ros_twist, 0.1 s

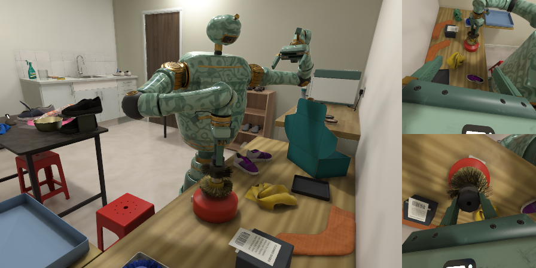R 454 -247 204, 0 0 -100, -90 44 0, 44. L 313 201 505, 30 -74 -60, -94 -32 -8, 110. Base. Camera 1029 -669 527, -81 49 -32, 51 86 3

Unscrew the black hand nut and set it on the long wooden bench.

right_twist: {linear: {x: 0.000, y: 0.000, z: 0.000}, angular: {x: 0.00, y: 0.00, z: 1.24}}
right_gripper: {position: 0.039}
left_twist: {linear: {x: 0.000, y: 0.000, z: 0.000}, angular: {x: 0.00, y: 0.00, z: 0.00}}
left_gripper: {position: 0.110}
cmd_vel: {linear: {x: 0.000, y: 0.000}, angular: {z: 0.00}}
